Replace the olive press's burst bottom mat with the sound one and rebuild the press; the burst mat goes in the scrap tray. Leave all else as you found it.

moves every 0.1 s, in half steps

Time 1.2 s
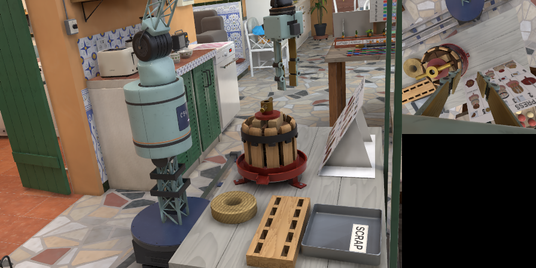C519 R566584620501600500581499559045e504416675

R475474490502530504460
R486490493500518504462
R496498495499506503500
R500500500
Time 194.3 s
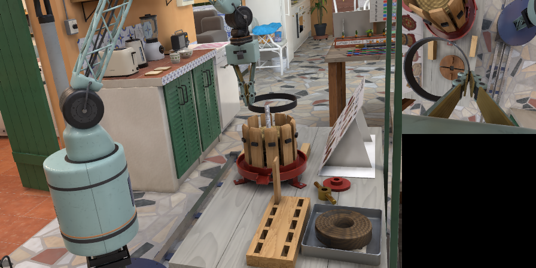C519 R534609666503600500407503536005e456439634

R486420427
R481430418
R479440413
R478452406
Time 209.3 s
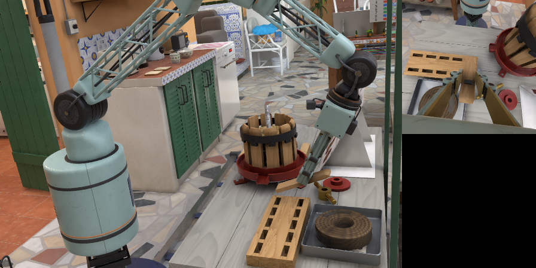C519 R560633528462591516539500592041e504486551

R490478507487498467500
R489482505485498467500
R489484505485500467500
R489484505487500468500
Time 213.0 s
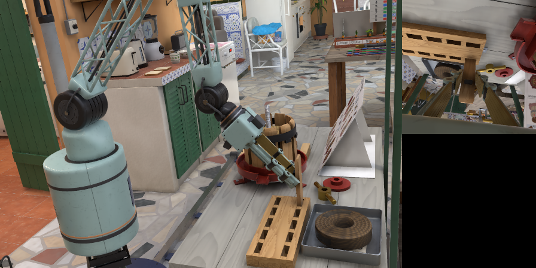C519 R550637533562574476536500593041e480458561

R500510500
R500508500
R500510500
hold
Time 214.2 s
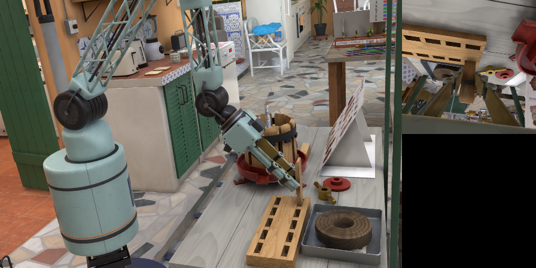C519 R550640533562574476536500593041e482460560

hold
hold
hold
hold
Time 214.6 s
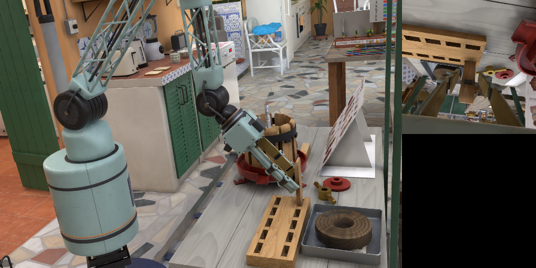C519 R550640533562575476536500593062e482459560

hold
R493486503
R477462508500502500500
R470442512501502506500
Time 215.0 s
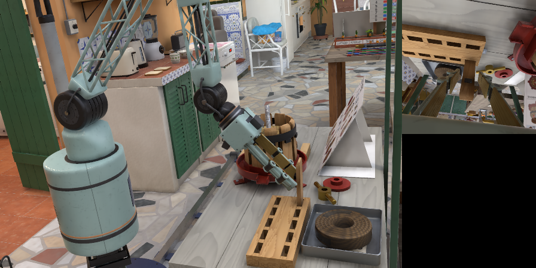C519 R548636533562575475537500593062e478456562

R476438511505500515500
R487442506509500524500
R498452501512500530500
R504464498513500533500
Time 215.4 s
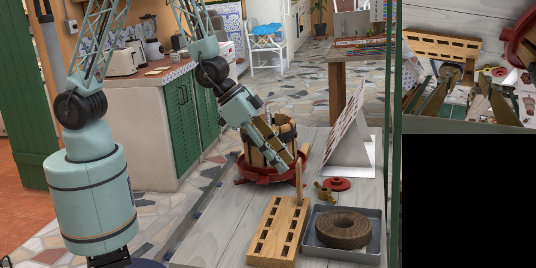C519 R544623535550584479537501593062e462443569

R509468496513500533500
R510466498515500533500
R511466495514498535500
R511468495514492535474
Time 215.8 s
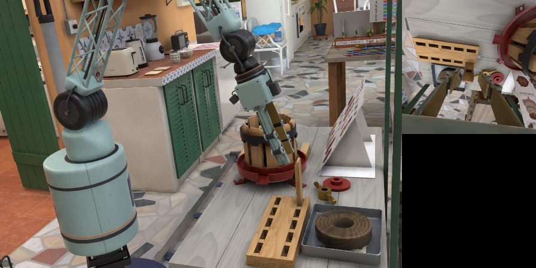C519 R546616534527596489536501593062e458440570

R514476496510478531500
R514486496506460522500
R513496494504448514500
R513504494503440507500
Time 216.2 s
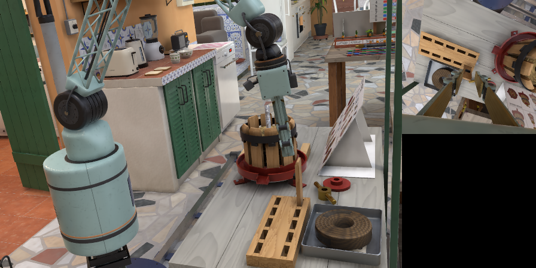C519 R548612533511599499509500600036e463444567

R513506494501438506500
R511504495500440504500
R511504495500438504500
R511502495497438504500
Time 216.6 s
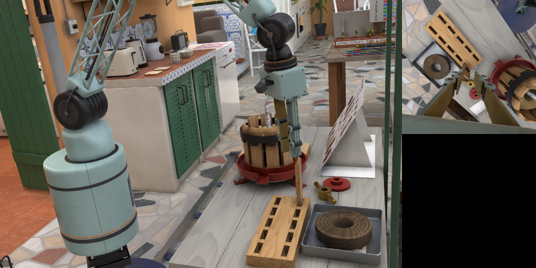C519 R551613532506600503462499592036e467447564

R512504497497440504500
R511504495497440504500
R513504494497438504500
R512504497497440504500
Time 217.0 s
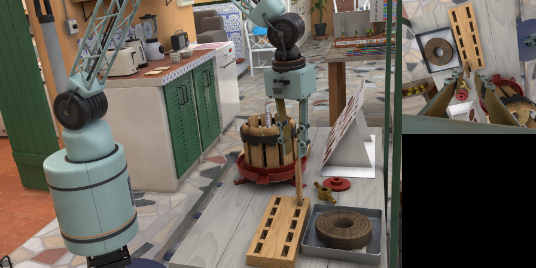C519 R554614531501600503423499564036e471450563

R509504496495448503500
R507502497496458500500
R504500500498476501500
hold
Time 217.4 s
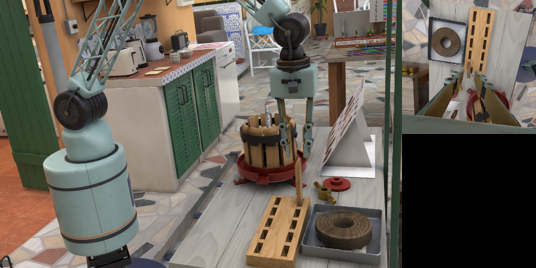C519 R555614531499600501407499537036e474452564

hold
R498498501499500498500
R500500500
hold
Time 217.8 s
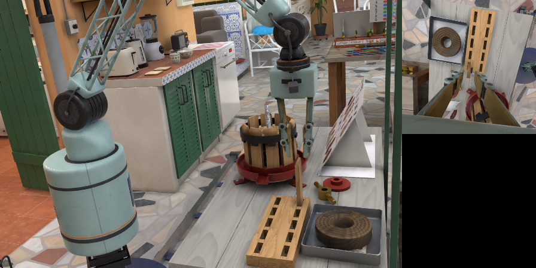C519 R555614531500600500407500536036e473452564

hold
hold
R500520500
R498538501
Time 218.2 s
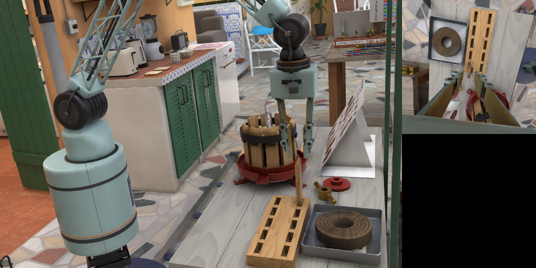C519 R555616531500600500407500537036e474452564

R497542499
R497528499
R500516500
hold
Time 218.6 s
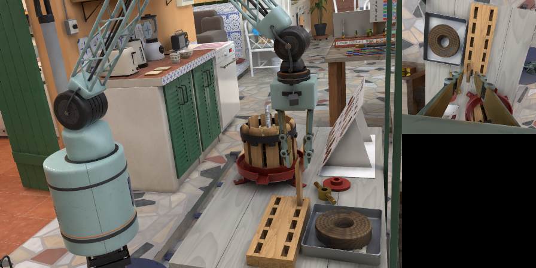C519 R555623531499600501407499537036e477455562

hold
R500500500500500500464
hold
hold
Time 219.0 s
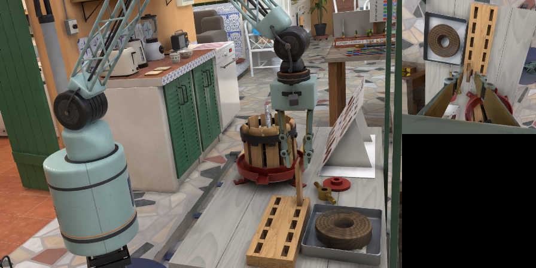C519 R555623531499600501407499537032e477455562

hold
hold
hold
hold
hold
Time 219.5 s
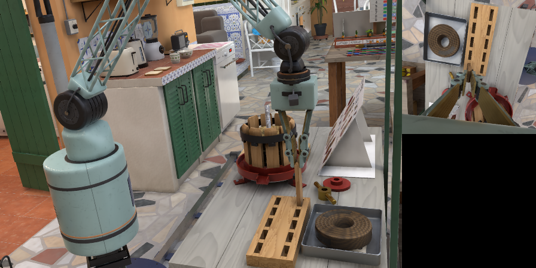C519 R555623531499600501407499537011e477455562

R502468499
R500434500
R495402509
R494390516
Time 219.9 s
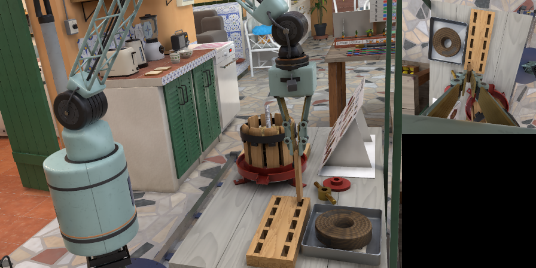C519 R555610531500600500407500537011e471449565

R487382533
R481390549
R474398567
R468408579
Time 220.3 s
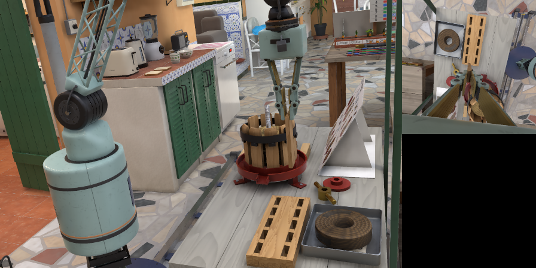C519 R551585541501600500407501537011e456438576

R465418589
R462428597
R458438604
R457448606504500503500
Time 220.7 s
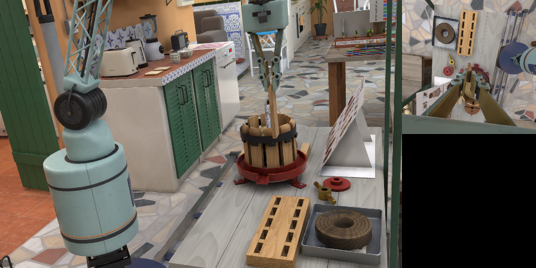C519 R542569562501600499407501537011e440429588

R457458611
R456466613
R455476616
R452488615
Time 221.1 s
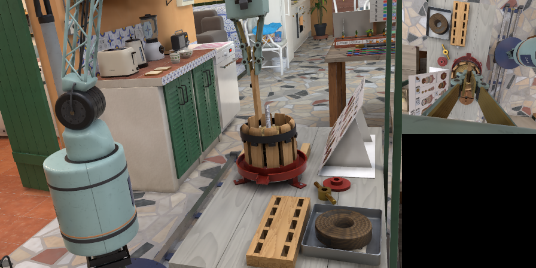C519 R532561587501600498407502537011e426424598

R458506604
R465522585
R478532557
R489532527
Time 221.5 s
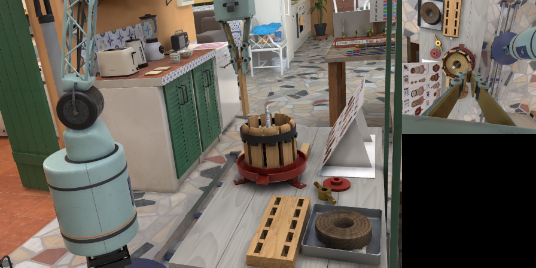C519 R525564605501600498407501537011e421422603

R497522508
hold
hold
hold
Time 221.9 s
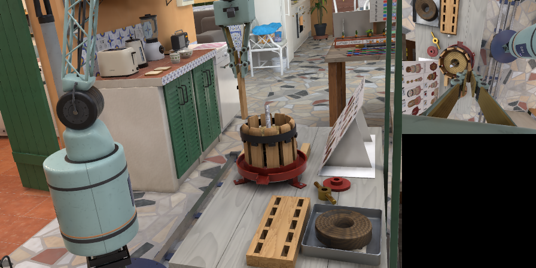C519 R524567606500600501407500537011e422423603

hold
R498522501
R496546502501500502500
R498564501
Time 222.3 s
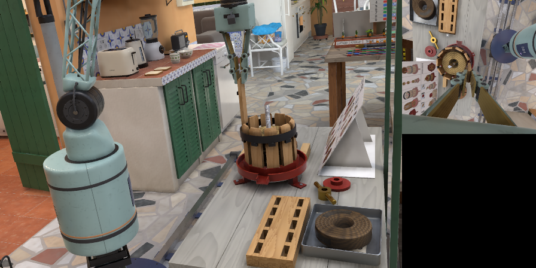C519 R524574606499600501407499537011e425424603

R500566500
R503568496503500501500
R506568493506498504500
R507570490509498505500
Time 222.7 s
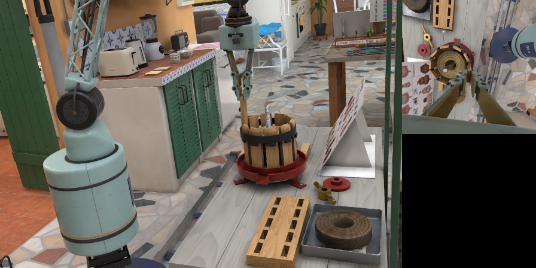C519 R525590605496600504407495536011e437427602

R506568489511500506500
R506556489509500505500
R507546490506500504500
R504534494504500500500
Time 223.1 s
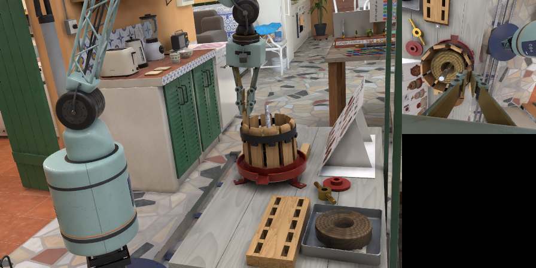C519 R526602603491599510407488535011e450433599

R502528495504500498500
R499518498
R499510498
hold
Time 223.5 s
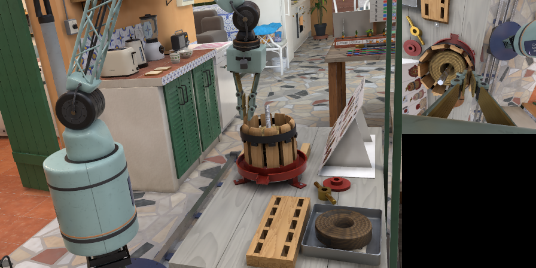C519 R526605603492599512407489535011e453434598

R500504500499500498500
R500502500498500496500
R500502500497500495500
R500502500497500495500
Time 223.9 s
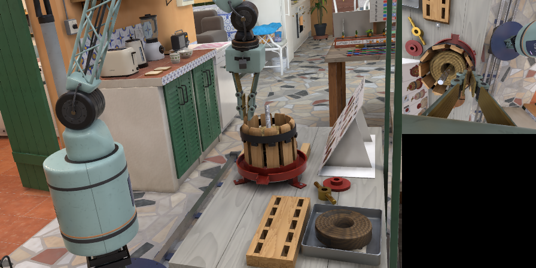C519 R526605602494599511407491535011e452434598

R500502500497502495500
R502502499497502495500
R502502499497500495500
R500502500497500495500
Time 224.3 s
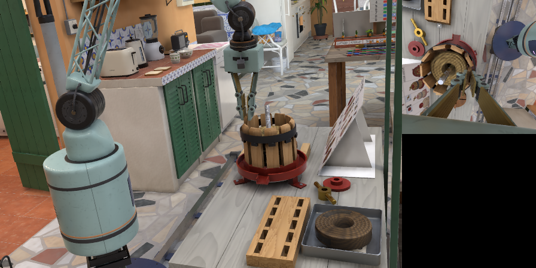C519 R526605602497599510407494536011e450433598

R497502499496500495500
R497502499495500498500
R498504501494500501500
R500504500495500503500
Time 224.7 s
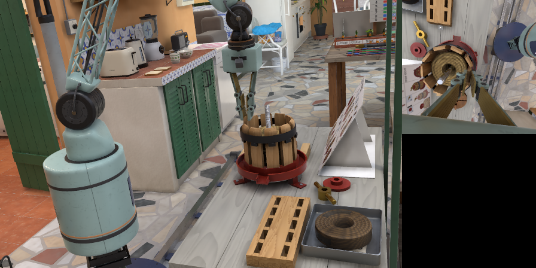C519 R526605602498600507407496537011e449432599

R498504501495500503500
R496504502495498503500
R494508501
R493510503496500500500
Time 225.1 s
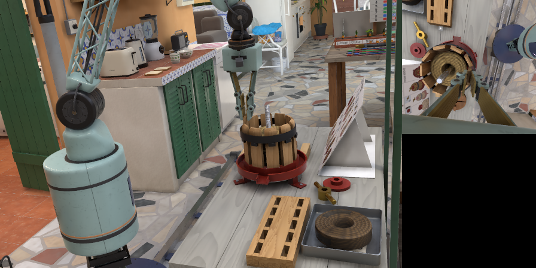C519 R525605603497600505407496536011e449432600

R492514506
hold
hold
hold
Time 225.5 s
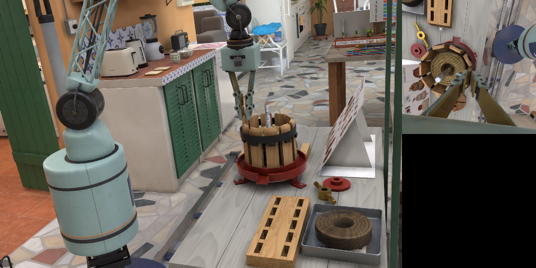C519 R525605604498600504407497536011e448432601

R502504504
R505492506
R506472508499500503500
R503452505498500501500
